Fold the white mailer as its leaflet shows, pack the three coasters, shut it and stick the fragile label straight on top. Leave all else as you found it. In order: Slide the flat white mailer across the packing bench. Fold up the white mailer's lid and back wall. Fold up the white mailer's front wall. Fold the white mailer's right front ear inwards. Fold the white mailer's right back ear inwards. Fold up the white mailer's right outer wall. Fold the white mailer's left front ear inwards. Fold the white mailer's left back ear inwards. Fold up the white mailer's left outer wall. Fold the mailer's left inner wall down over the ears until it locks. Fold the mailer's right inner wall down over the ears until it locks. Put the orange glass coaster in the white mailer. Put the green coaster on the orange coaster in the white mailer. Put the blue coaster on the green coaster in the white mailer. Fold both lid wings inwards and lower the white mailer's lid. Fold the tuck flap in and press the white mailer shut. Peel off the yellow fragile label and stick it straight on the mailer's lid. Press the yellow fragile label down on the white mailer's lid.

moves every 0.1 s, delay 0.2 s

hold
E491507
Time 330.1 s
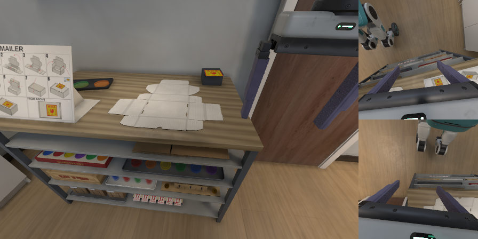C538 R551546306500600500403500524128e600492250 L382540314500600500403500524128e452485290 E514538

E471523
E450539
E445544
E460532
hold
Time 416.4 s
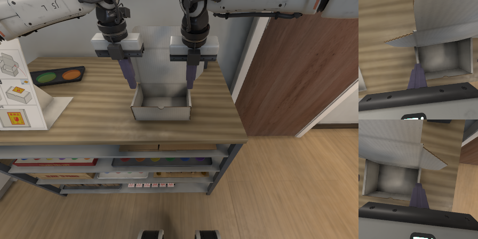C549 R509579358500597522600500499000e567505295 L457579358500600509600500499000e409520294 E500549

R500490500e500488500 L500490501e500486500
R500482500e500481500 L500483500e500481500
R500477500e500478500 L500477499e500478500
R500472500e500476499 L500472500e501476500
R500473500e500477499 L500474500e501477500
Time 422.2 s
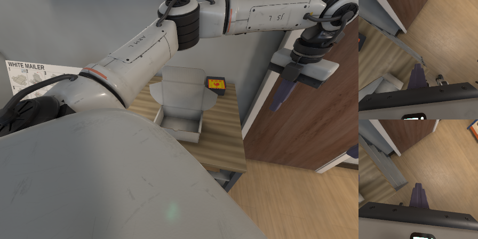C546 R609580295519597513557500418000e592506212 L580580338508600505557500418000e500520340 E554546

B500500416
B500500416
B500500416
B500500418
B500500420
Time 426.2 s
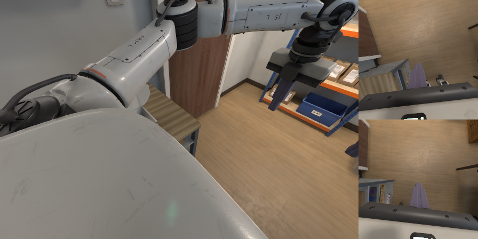C546 R609580296518597513558500418000e591506212 L579580339508600505557500418000e499520340 E554546

B433498533
B435499532
B439499530
B443498528
B448498526
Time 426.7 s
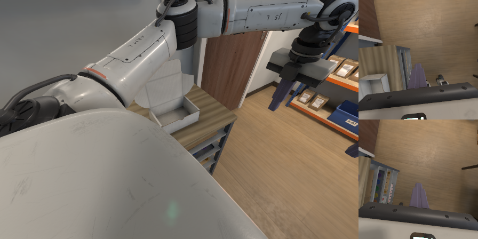C546 R609580296519597513557500418000e591506212 L579580339508600505557500418000e499520340 E554546

B453499523
B460500520
B466500517
R502501500 L502501500 B472499513
B479499510
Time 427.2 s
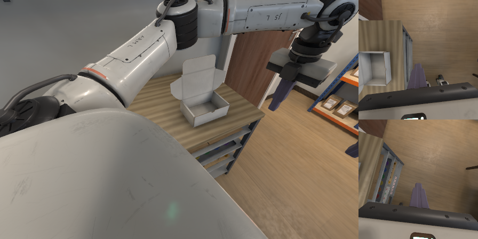C546 R609580296519597513557500418000e592506213 L579580339508600505557500418000e499520341 E554546

B487500507
B494500503
hold
R500501500
hold
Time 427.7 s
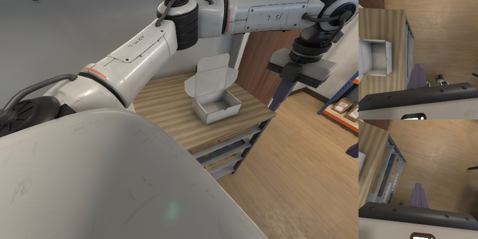C546 R609580296519597513557500418000e592506212 L579580338508600505557500418000e500520340 E554546

hold
L476509509493490499515
L452518517486481497522
L441522522484477497500
L441521521485477498530
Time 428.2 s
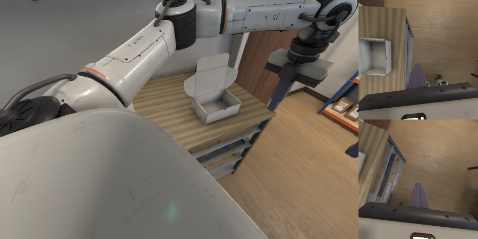C546 R609580296518597513557500418000e591506213 L572583341509600500565494424000e487524347 E554546

L443519521487477500500
L443517523490477501508
L442516525493478504500
L440515527495478506507
L441514527496477507500
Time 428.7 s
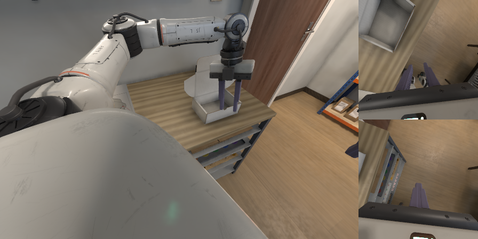C546 R609580296518597513558500418000e592506212 L541593353516597482590478462038e454533353 E554546

L440514527497477508508
L440514528498478509500
L440514528498478509508
L440514527498478509500
L440513527499477509508
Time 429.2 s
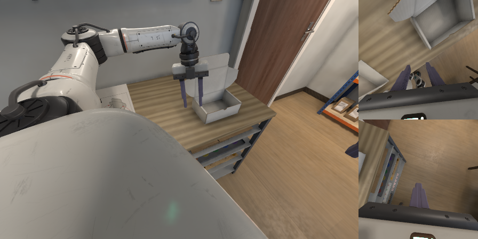C546 R609580296518597513558500418000e592506212 L512600367512598481599488501053e435536349 E554546

L440513527499477508500
L440513527499477508507
L439513525500477509500
L440513525501477509508
L439513524502477508500
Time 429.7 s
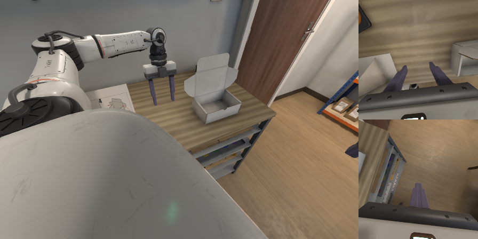C546 R609580296518597513558500418000e592506212 L475608383504598482588505547076e419538341 E554546

L438512523504477508508
Re500500500 L437511521506477509500e483505487
L436511520509476509508
L436511519510476509500
L434510517510476510500
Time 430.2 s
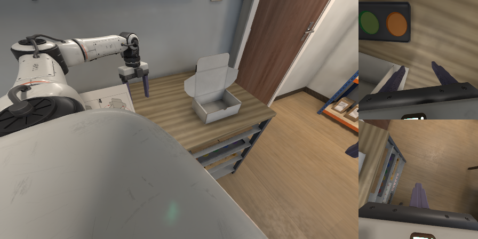C546 R609580296518597513558500418000e592506212 L441615396496599489557512581099e410540335 E554546

L434509517511476510500
L438509516511477509500
L462505509507486506500
L488501503
hold
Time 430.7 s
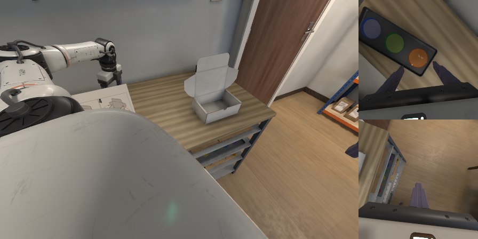C546 R609580296518597513558500418000e592506212 L407620405482598502515501599100e405540331 E554546

hold
hold
hold
L501500501
L502500501
hold
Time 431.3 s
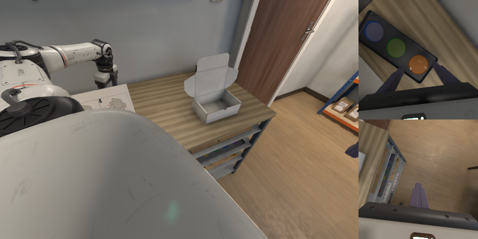C546 R609580296518597513558500418000e592506212 L406620405480598503515500599100e405540331 E554546

hold
hold
L499519499500490500495
L498536499500482500500
L498535500500487500500
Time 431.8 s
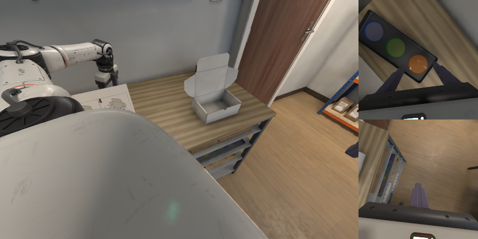C546 R609580296518597513558500418000e592506212 L406621405481598503513500599100e406540331 E554546

L499525500
L499513499501499500500
L500503499500500500478
L500500500500500500500
hold
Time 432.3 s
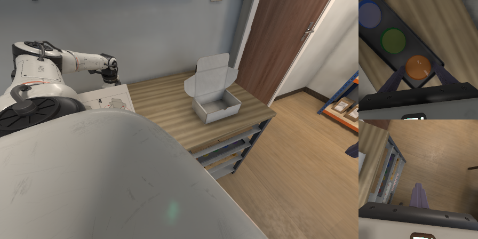C546 R609580296518597513558500418000e592506212 L405635405480598499497500600085e412540336 E554546

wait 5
L500499500
hold
hold
L500490500
L500479500e492501492
L503468497500501500500e487502489
L508460494499503499500e486501487
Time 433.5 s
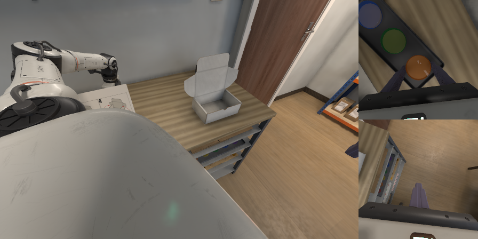C546 R609580296518597513558500418000e592506212 L406633405480598499497500600085e411540335 E554546

L519456488498507499500
L530456481498511499500
L537458477498513499500
L540460477498513499500
L543464478498514499500e500501500
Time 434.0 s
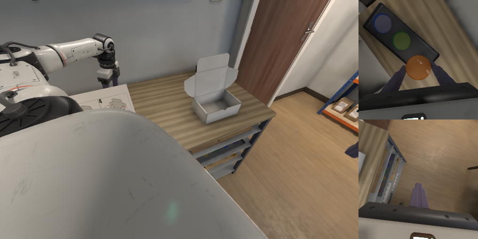C546 R609580296518597513558500418000e592506212 L415610398481598501510501600085e402540327 E554546

L545468479498514499500e504502505
L549473482498514500500e509500510
L552480484499514500500
L557489487500514500500
L559497490501514501500
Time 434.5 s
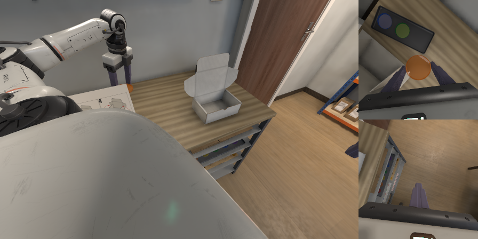C546 R609580296518597513558500418000e592506212 L439592388482598504535503594085e404540330 E554546

L562503493502514501500
L564507495503514501500
L564508496503514501500
L563508497503514500500
L563508499502514500500
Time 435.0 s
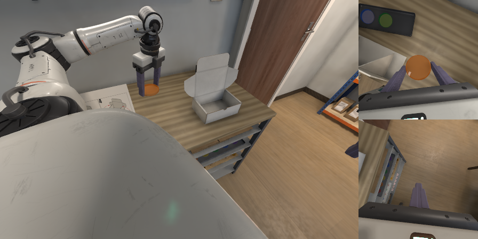C546 R609580296519597513558500418000e592506212 L472592383481597512558501581085e421537342 E554546

L562509501502514500500
L562510504502514500500e549497515
L562511508501514500500e551497512
L561512513500514499500e553499509
L560514516499515499500
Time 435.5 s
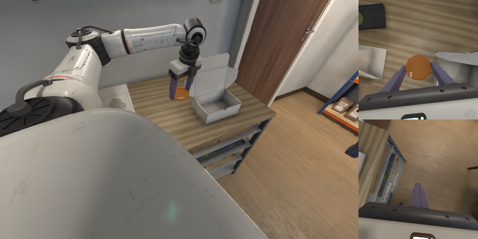C546 R609580296519597513558500418000e591506212 L503598383484597520576499565085e441537351 E554546

L559515519499515499500
L558516521498514498500
L553514520498512498500
L547512518499511499500
L536513515500509499500
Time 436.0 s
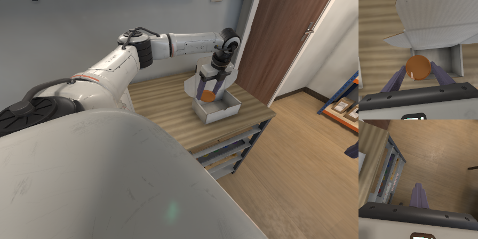C546 R609581296519597513558500418000e592506212 L539607393491598519591501540085e479540351 E554546

L519518509500505499500
L504525504
L498536502
L499541501
L500537500
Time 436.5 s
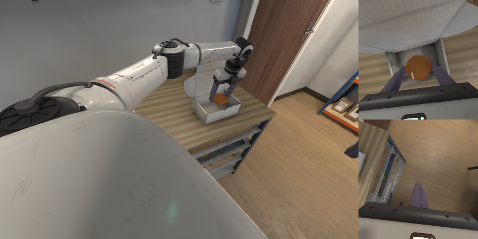C546 R609581296518597513558500418000e591506212 L552616397493598519595501530085e492544346 E554546

L500529501
L499521501
L499514500
L500506500
hold
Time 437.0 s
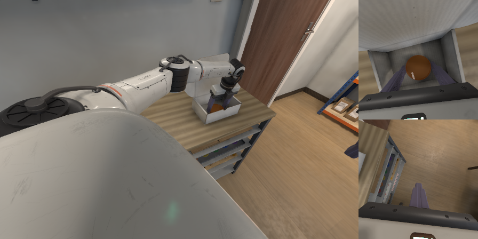C546 R609581296518597513558500418000e592506212 L552634397494598519595500531085e495552343 E554546

hold
L500500500500500500512
hold
hold
hold
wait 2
